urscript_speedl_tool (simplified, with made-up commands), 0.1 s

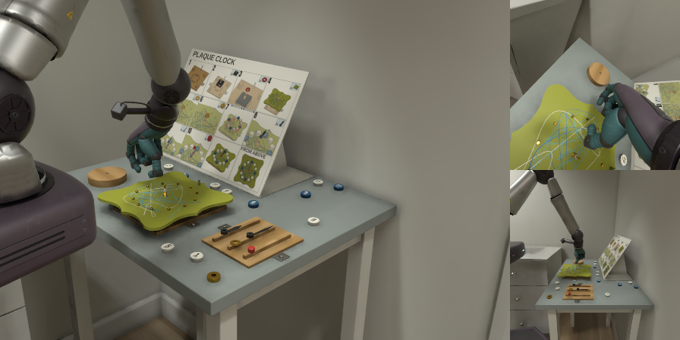R -230 451 1092, 6 100 -7, -65 9 75, 27, tips 16 18 107, 16 75 108, 6 43 74, -10 40 66, -21 39 59. Base. Camera 507, 1 37 93, 100 -2 0

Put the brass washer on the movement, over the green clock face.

speedl(in_tool([-0.027, -0.208, -0.014, -0.06, 0.02, 0.45]), a=5)
rq_move(216)
set_thumb([-0.004, -0.032, -0.003])
set_index([-0.001, 0.025, -0.004])
set_middle([0.000, 0.000, 0.000])
set_ring([0.000, 0.000, 0.000])
set_little([0.000, 0.000, 0.000])
set_base([0.000, 0.000, 0.00])
